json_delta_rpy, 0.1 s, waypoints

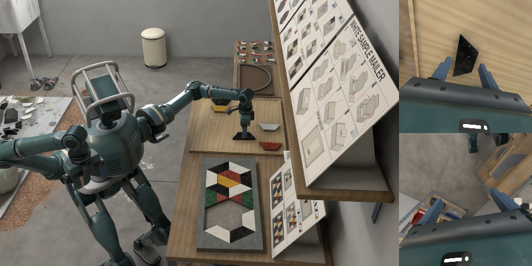R 320 -266 1161, 0 0 -100, 0 100 0, 110. L 275 597 892, -1 1 -100, -69 72 1, 63. Base. Camera 1299 -648 2130, -58 53 -61, 69 72 -3

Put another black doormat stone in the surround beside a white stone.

{"left": {"position": {"x": 0.0, "y": 0.1, "z": -4.4}}, "base": {"forward": 0.0, "left": 0.2, "turn_left": 0.0}}
